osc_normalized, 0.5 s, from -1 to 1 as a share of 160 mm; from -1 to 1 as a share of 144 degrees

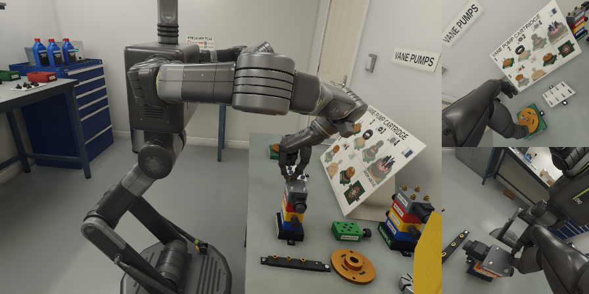R 391 -230 173, 1 0 -100, -100 8 -1, 0, tips 14 37 125, 16 57 125, 7 43 69, -10 41 60, -21 40 55. L 414 190 247, 0 0 -100, -100 2 0, 72, tips 15 -3 125, 23 -90 126, 6 -91 126, -10 -40 66, -22 -39 59. Base. Camera 245 -865 530, -7 91 -41, 99 9 4

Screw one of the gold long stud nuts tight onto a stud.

[0.004, -0.003, -0.003, 0.002, -0.002, -0.424, 1.00, 0.003, -0.006, 0.000, 0.000, 0.000, 0.000, 0.000, 0.001, -0.020, 0.001, 0.005, -0.018, -0.004, 0.006, -0.015, -0.001, -0.004, 0.001, 0.000, 0.000, 0.000, -0.51, 0.000, 0.000, 0.000, 0.000, 0.000, 0.000, 0.000, 0.000, 0.000, 0.000, 0.000, 0.000, 0.000, 0.000, 0.000, 0.000, 0.000, 0.000]
